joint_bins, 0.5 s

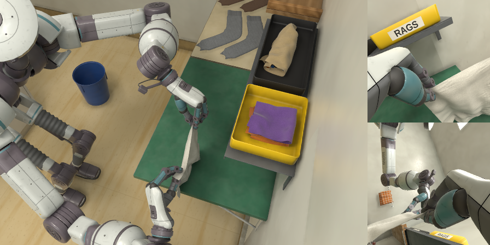R joints 78 19 -1 78 131 -92 -106, 795 -151 1013, 27 96 -11, -66 27 70, 0, tips 19 52 153, 32 63 155, 6 65 154. L joints 119 41 -67 115 48 -81 71, 793 47 1030, 24 -18 -95, -97 2 -24, 0, tips 23 -49 154, 34 -64 155, 7 -58 154. Torso joints 289. Base. Camera 962 -535 1918, -19 53 -83, 95 32 -1

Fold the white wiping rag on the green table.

115 129 132 144 129 131 131 0 128 128 128 128 128 128 128 128 128 124 132 129 141 128 121 135 0 128 128 128 128 128 128 128 128 128 128 128 128 128
